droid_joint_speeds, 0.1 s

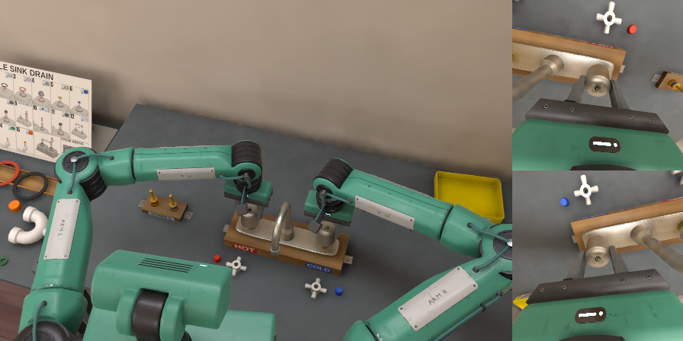R joints 115 56 -114 121 -80 81 -106, 490 -265 123, 0 0 -100, 23 97 0, 45. L joints 94 10 -91 93 -86 90 -109, 536 -69 113, 0 0 -100, 21 98 0, 45. Torso joints 572. Base. Camera -222 -188 1260, 61 8 -79, 9 -100 -3

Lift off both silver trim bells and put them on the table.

[0.24, 0.00, 0.16, -0.10, 0.30, 0.28, -0.09, 0.68, 0.19, -0.01, 0.16, -0.07, 0.20, 0.19, -0.03, 0.68, -0.002, 0.000, 0.000, 0.00]
